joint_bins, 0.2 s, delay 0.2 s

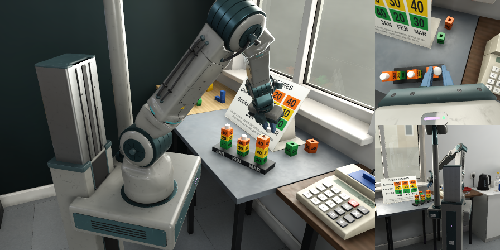R joints 11 33 66 126 -74 21 -129, 394 368 938, 25 46 -85, 87 -50 -2, 21. Torso joints 482. Base. Camera 342 -651 1414, -22 87 -43, 97 25 0

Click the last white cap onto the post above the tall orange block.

128 125 128 132 125 125 134 0 128 128 128 128
